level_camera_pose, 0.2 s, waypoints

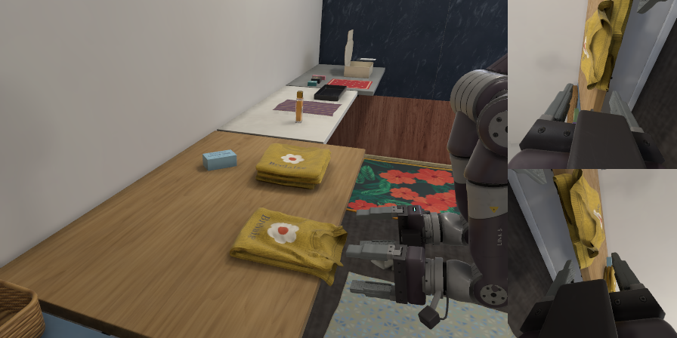R 245 473 737, -94 20 27, -19 -98 7, 70. L 194 475 604, -90 19 40, 18 98 -7, 70. Base. Camera 504, 0 40 92, 100 0 0
R561618434406520527481402507070 L549619401410519540518598493070 B500500500

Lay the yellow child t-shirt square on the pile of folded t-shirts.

R564618433407524527478403508070 L551618400411523540522597492070
